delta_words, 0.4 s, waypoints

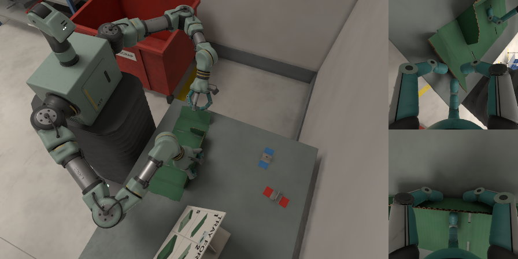R -41 1006 403, 36 93 6, -72 32 -61, 42, tips 0 -30 132, 25 14 132, -24 14 130. L -28 972 659, -21 77 -60, -25 -64 -72, 28, tips 0 23 133, 19 -9 131, -20 -9 131. Base. Camera 1867, -3 87 50, 100 4 0

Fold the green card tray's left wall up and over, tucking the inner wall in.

R right 1 down 8 tipnear 1 tipright 1 close 2t500502499i499500500m501499501 L down 5 near 1 tipaway 0 open 6t500503500i506496503m495496503 B500500500
